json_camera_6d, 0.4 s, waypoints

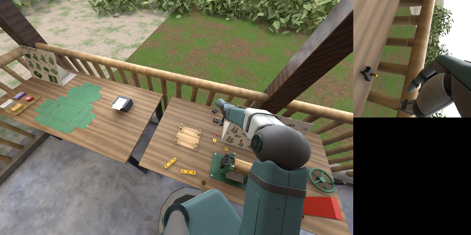R 326 -76 839, 59 7 80, -54 -71 46, 10, tips 15 29 124, 15 64 125, 6 44 75. Base. Head 68 57. Camera 1628, 0 -54 -84
{"arm": {"position": [0.326, -0.076, 0.839], "rotation": [-0.604, 0.701, 0.379, -0.536, -0.709, 0.458], "gripper": 0.010, "thumb": [0.015, 0.029, 0.124], "index": [0.015, 0.064, 0.125], "middle": [0.006, 0.044, 0.075]}, "base": [0.000, 0.000, 0.000], "head": [1.193, 1.000]}

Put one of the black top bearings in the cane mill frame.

{"arm": {"position": [0.319, 0.002, 0.907], "rotation": [-0.605, 0.701, 0.378, -0.535, -0.709, 0.459], "gripper": 0.010, "thumb": [0.015, 0.029, 0.124], "index": [0.015, 0.065, 0.125], "middle": [0.006, 0.043, 0.075]}, "base": [0.000, 0.000, 0.000], "head": [1.193, 1.000]}
